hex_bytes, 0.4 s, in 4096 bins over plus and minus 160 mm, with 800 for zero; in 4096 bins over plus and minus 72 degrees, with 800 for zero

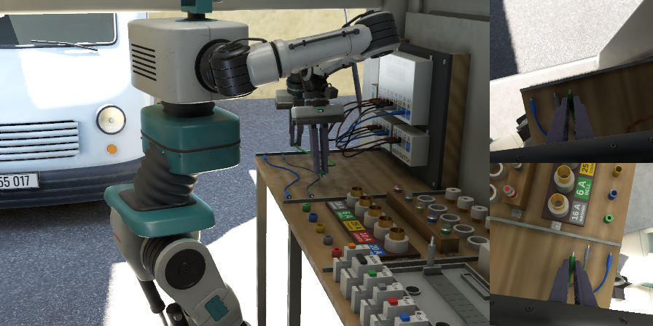R 194 476 1503, 6 97 -22, -98 1 -21, 10. L 153 483 1809, -1 98 20, 100 0 5, 10. Base. Camera 540, 0 29 96, 100 1 0

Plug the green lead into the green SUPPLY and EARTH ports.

6E86AA44390D7C6571FF69D299663A75B73AB02FF9800800800
